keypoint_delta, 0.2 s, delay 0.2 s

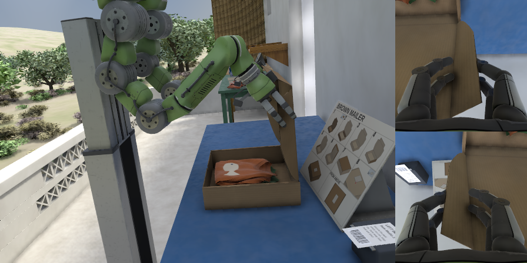R 228 249 961, 57 82 -3, 4 0 100, 32, tips 18 -25 147, 18 22 146, -18 22 147, -18 -23 146. L 270 250 1343, 56 82 -10, 17 0 98, 32, tips 18 25 147, 18 -23 146, -18 -22 146, -18 23 146. Base. Camera 544, -3 26 96, 99 12 0

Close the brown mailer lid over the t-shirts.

R492503511506494496511494487t500503499i500499500m500500500r500500500 L490503491506494504513494512t500497500i500500500m500499500r500500500
